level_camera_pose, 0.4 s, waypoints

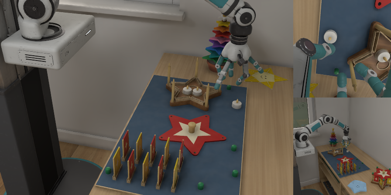R 326 667 1166, -1 100 1, -54 -1 84, 48, tips 0 -32 147, 113 -37 129, 19 26 147, -19 26 147, -113 -36 129. Base. Camera 1561, 0 54 84, 100 0 0
R582667542499600501446499584048t500500500i500500500m500500500r500500500l500500500 B500500500

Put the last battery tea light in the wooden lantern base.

R589682539499600500432499573048
